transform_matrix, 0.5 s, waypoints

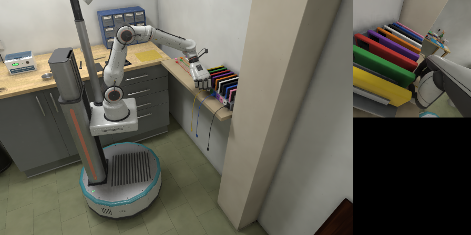R 648 -14 925, 15 1 -99, 21 -98 2, 1, tips 24 51 155, 25 82 158, 9 64 89, -15 61 80, -31 59 72. Base. Camera 232 -1282 1728, 14 78 -61, 98 -18 -1
matrix: 0.966 0.209 0.150 0.648 0.209 -0.978 0.013 -0.014 0.149 0.018 -0.989 0.925; gripper: 0.001; thumb: 0.024 0.051 0.155; index: 0.025 0.082 0.158; middle: 0.009 0.064 0.089; ring: -0.015 0.061 0.080; little: -0.031 0.059 0.072
base: 0.000 0.000 0.000

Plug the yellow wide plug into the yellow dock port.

matrix: 0.966 0.210 0.150 0.652 0.211 -0.977 0.013 -0.013 0.150 0.019 -0.989 0.925; gripper: 0.000; thumb: 0.028 0.065 0.148; index: 0.029 0.067 0.149; ring: -0.015 0.062 0.079
